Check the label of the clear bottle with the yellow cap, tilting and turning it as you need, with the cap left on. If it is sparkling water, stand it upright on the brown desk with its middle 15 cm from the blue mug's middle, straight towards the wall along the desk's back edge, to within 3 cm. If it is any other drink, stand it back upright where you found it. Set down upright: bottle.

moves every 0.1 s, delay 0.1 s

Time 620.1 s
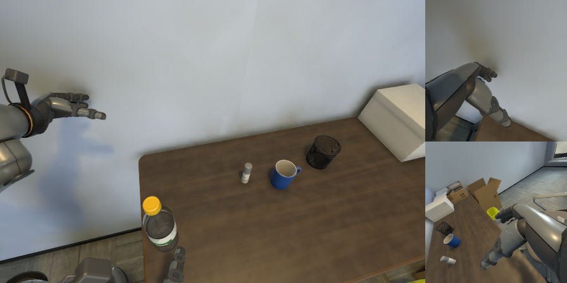C549 R502596264534562571583515447096t517487622i529606624m506607625r482607621e421620188 L427592353568553551569477431096t517513622i529394624m506393625r482393621e349622303

hold
L504505496
L509513491501502500500
L515522484502504500500
L518529478503505501500
L519534471504506501500e485497501
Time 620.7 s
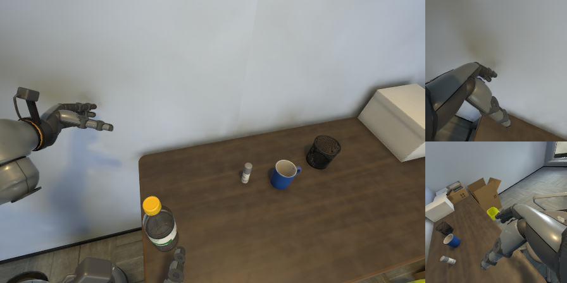C549 R502596264534562571583515447096t517487622i529606624m506607625r482607621e421620188 L433599348569552549567479428096t517513622i529394623m506393625r482393621e346621302

L520537465505509501500e484497505
L518539461506512501500e483496505
L515537458507514501500e485496506
L512535455508515501500e488497509
L509534453509517502500e491497510
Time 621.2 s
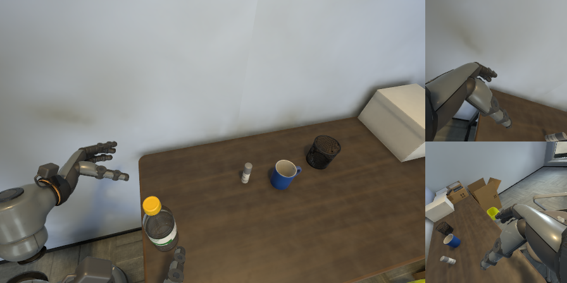C549 R502596264534562571583515447096t517487622i529606624m506607625r482607621e421620188 L444620324578548539549492413096t517513622i529394623m506393625r482393621e337619304

L509531452510518502500e496498510
L509528452510518502500e502499508
L511523458508516502500e507501505
L514519464507513501500e512503502
L516514473505509501500
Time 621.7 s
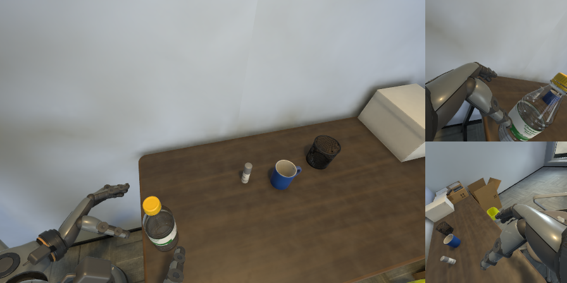C549 R502596264534562571583515447096t517487622i529606624m506607625r482607621e421620188 L450633302585546524523508403096t517513622i529394623m506393625r482393621e337619307

L516510480
L512506488
hold
hold
hold
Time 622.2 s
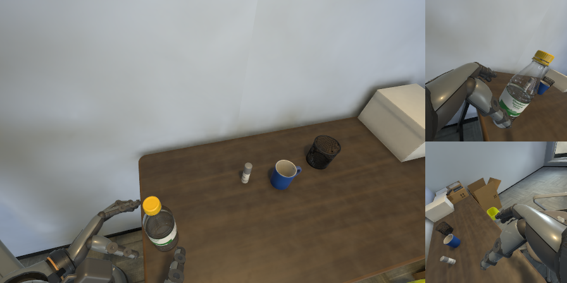C549 R502596264534562571583515447096t517487622i529606624m506607625r482607621e421620188 L456637294586546521518511402096t517513622i529394623m506393625r482393621e344621305

hold
L506495501500502500500t500497501i500503501m500503500r500503500
L514489502500504500500t500496501i500504501m500505500r500505500
L520485503500506500500t500496501m500505500r500505500
L522485503500507500500t500497501i499506500m500505500r500505500
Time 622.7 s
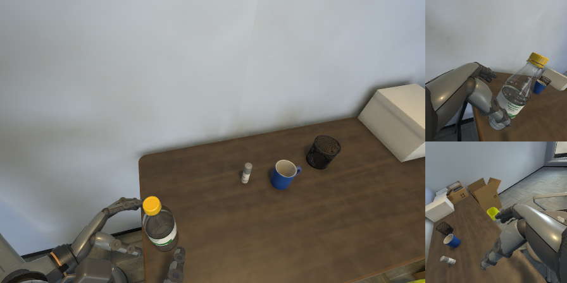C549 R502596264534562571583515447096t517487622i529606624m506607625r482607621e421620188 L460634295587546517514511402096t517510623i529398625m506397625r482397621e345621306

L521488503500505501500t500493500i499506500m500505500r500505500
L519490503500503500500m500505500r500505500
L516493502t500495500i499505500m500505500r500505500
L512496501t500495500i499505500m500505500r500505500
L506498500t500494500i499505500m500505500r500505500
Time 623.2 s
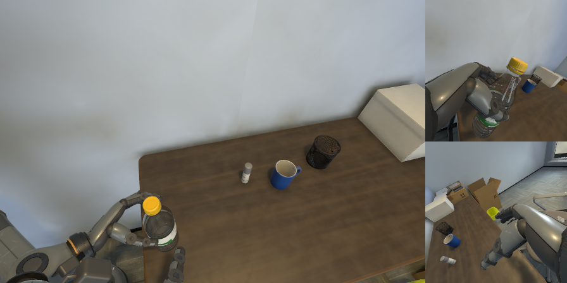C549 R502596264534562571583515447096t517487622i529606624m506607625r482607621e421620188 L470629297588547512507511401079t517501623i528407625m506405624r483405621e353622307

Li499505500m500505500r500505500
Lt500498500i499505500m500505500r500505500
Lt500501500i499505500m500505500r500505500
Li499505500m500505500r500505500
Li500505500m500505500r500505500
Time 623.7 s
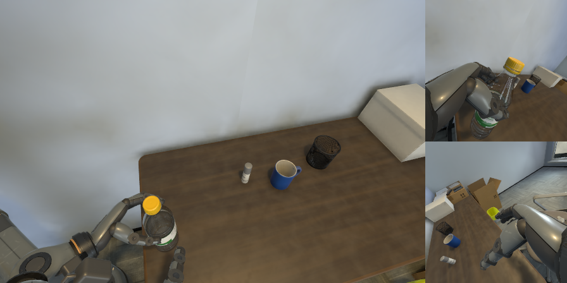C549 R502596264534562571583515447096t517487622i529606624m506607625r482607621e421620188 L471628297588546512507511401069t517499623i527415625m506413625r484413621e353622307

Lt500499500i500505500m500505500r500505500
Li500505500m500505500r500505500
Li500505500m500501500r500505500
Lt500492501i500502500m500501500r500505500
Lt500485501i500504500m500502500
